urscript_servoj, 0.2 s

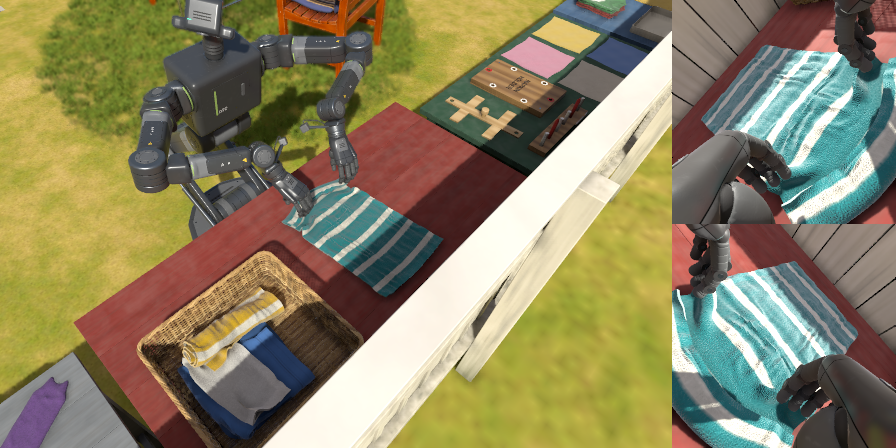R joints 109 40 -101 109 67 -61 57, 538 -100 848, -4 0 -100, 94 34 -4, 47, tips 15 15 124, 21 78 125, 4 78 125, -12 79 122, -27 80 109. L joints 109 40 -101 109 66 -61 58, 537 94 847, -4 0 -100, -94 34 4, 47, tips 15 -16 124, 21 -77 125, 4 -78 125, -12 -78 121, -28 -80 109. Torso joints 175. Base. Camera 1262 -702 1951, -41 45 -79, 72 69 2
servoj([1.9043, 0.7054, -1.7595, 1.9050, 1.1630, -1.0603, 0.9975]) # right
rq_move(130) # right
set_thumb([0.015, 0.015, 0.124]) # right
set_index([0.021, 0.078, 0.125]) # right
set_middle([0.004, 0.078, 0.125]) # right
set_ring([-0.012, 0.079, 0.122]) # right
set_little([-0.027, 0.080, 0.109]) # right
servoj([1.9086, 0.6894, -1.7665, 1.9072, 1.1556, -1.0659, 1.0172]) # left
rq_move(131) # left
set_thumb([0.015, -0.016, 0.124]) # left
set_index([0.021, -0.077, 0.125]) # left
set_middle([0.004, -0.078, 0.125]) # left
set_ring([-0.012, -0.078, 0.121]) # left
set_little([-0.028, -0.080, 0.109]) # left
set_torso([0.175])
set_base([0.000, 0.000, 0.0000])

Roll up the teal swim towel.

servoj([1.9209, 0.7243, -1.7810, 2.0245, 0.9938, -1.0779, 1.1348]) # right
set_thumb([0.015, 0.016, 0.124]) # right
set_little([-0.027, 0.080, 0.110]) # right
servoj([1.9145, 0.7024, -1.7713, 2.0214, 0.9932, -1.0905, 1.1523]) # left
set_little([-0.028, -0.079, 0.110]) # left
